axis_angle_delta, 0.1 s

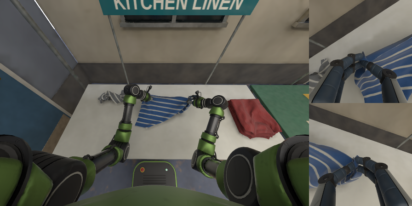R 608 -297 970, 79 10 -60, 31 -91 25, 0, tips 0 -17 142, 12 -5 144, -12 -4 143. L 635 51 971, 67 -13 -73, -50 -80 -33, 0, tips 0 8 143, 12 -2 145, -12 -2 146. Base. Head 0 55. Camera 106 -1 1620, 57 0 -82, 0 -100 0

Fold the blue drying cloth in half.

right position: 1.8 0.4 3.8; rotation: 0.01 -0.99 0.13 4.0; thumb: 0.0 2.3 -1.2; index: 0.0 -1.9 -1.2; middle: 0.0 -1.8 -1.1
left position: 1.0 0.7 3.7; rotation: -0.46 -0.84 0.31 6.5; thumb: 0.0 -2.7 -1.7; index: 0.0 2.3 -1.4; middle: 0.0 2.4 -1.4
base: 0.0 0.0 0.0
head: 0.0 -0.2
